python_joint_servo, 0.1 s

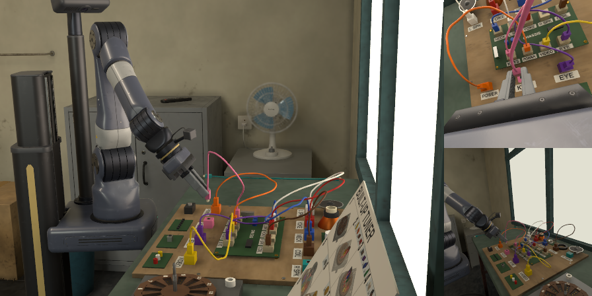R joints 63 8 116 51 41 -87, 331 -279 890, 64 -12 -76, -19 -98 -1, 15. Torso joints 353. Base. Camera 334 -1703 1317, 3 98 -22, 100 -4 -2
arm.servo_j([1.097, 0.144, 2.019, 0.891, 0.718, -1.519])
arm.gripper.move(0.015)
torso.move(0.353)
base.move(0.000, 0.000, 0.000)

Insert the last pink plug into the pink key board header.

arm.servo_j([1.096, 0.207, 2.057, 0.988, 0.656, -1.643])
arm.gripper.move(0.000)
